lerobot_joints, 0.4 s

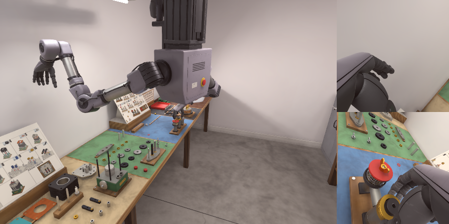R joints -6 52 83 89 -69 -79, 365 -498 928, 0 0 -100, 45 89 0, 41, tips 14 17 124, 23 74 125, 5 73 125, -11 41 63, -27 38 56. L joints 56 27 95 28 -114 3, 593 425 1370, 0 0 -100, -100 0 0, 96, tips 15 12 123, 26 -105 124, 5 -106 125, -16 -106 122, -40 -102 103. Torso joints 789. Base. Camera -589 918 1618, 56 -75 -35, -80 -60 0
{"right_j1.pos": -6.2, "right_j2.pos": 51.7, "right_j3.pos": 82.6, "right_j4.pos": 89.4, "right_j5.pos": -68.9, "right_j6.pos": -79.5, "right_grip.pos": 43, "right_thumb_x.pos": 14.4, "right_thumb_y.pos": 17.4, "right_thumb_z.pos": 124.5, "right_index_x.pos": 22.9, "right_index_y.pos": 74.0, "right_index_z.pos": 125.5, "right_middle_x.pos": 5.0, "right_middle_y.pos": 72.8, "right_middle_z.pos": 125.5, "right_ring_x.pos": -11.4, "right_ring_y.pos": 40.6, "right_ring_z.pos": 62.8, "right_little_x.pos": -27.2, "right_little_y.pos": 37.8, "right_little_z.pos": 56.4, "left_j1.pos": 56.3, "left_j2.pos": 26.5, "left_j3.pos": 95.4, "left_j4.pos": 27.6, "left_j5.pos": -114.2, "left_j6.pos": 2.7, "left_grip.pos": 100, "left_thumb_x.pos": 15.0, "left_thumb_y.pos": 12.0, "left_thumb_z.pos": 123.1, "left_index_x.pos": 25.9, "left_index_y.pos": -105.4, "left_index_z.pos": 124.4, "left_middle_x.pos": 5.0, "left_middle_y.pos": -106.2, "left_middle_z.pos": 125.3, "left_ring_x.pos": -16.1, "left_ring_y.pos": -106.3, "left_ring_z.pos": 121.7, "left_little_x.pos": -39.7, "left_little_y.pos": -102.0, "left_little_z.pos": 103.2, "t1.pos": 788.6, "forward.pos": 0.0, "left.pos": 0.0, "turn_left.pos": 0.0}

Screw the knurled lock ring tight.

{"right_j1.pos": -24.3, "right_j2.pos": 54.5, "right_j3.pos": 98.6, "right_j4.pos": 66.5, "right_j5.pos": -35.9, "right_j6.pos": -23.5, "right_grip.pos": 27, "right_thumb_x.pos": 15.7, "right_thumb_y.pos": 31.4, "right_thumb_z.pos": 122.6, "right_index_x.pos": 21.9, "right_index_y.pos": 66.2, "right_index_z.pos": 124.3, "right_middle_x.pos": 5.0, "right_middle_y.pos": 65.2, "right_middle_z.pos": 123.6, "right_ring_x.pos": -11.5, "right_ring_y.pos": 40.6, "right_ring_z.pos": 58.2, "right_little_x.pos": -27.2, "right_little_y.pos": 38.4, "right_little_z.pos": 53.4, "left_j1.pos": 56.3, "left_j2.pos": 26.5, "left_j3.pos": 95.4, "left_j4.pos": 27.5, "left_j5.pos": -114.2, "left_j6.pos": 2.7, "left_grip.pos": 100, "left_thumb_x.pos": 15.0, "left_thumb_y.pos": 11.9, "left_thumb_z.pos": 123.1, "left_index_x.pos": 25.9, "left_index_y.pos": -105.4, "left_index_z.pos": 124.4, "left_middle_x.pos": 5.0, "left_middle_y.pos": -106.2, "left_middle_z.pos": 125.3, "left_ring_x.pos": -16.1, "left_ring_y.pos": -106.3, "left_ring_z.pos": 121.7, "left_little_x.pos": -39.7, "left_little_y.pos": -102.0, "left_little_z.pos": 103.2, "t1.pos": 788.4, "forward.pos": -0.1, "left.pos": 0.2, "turn_left.pos": 0.0}
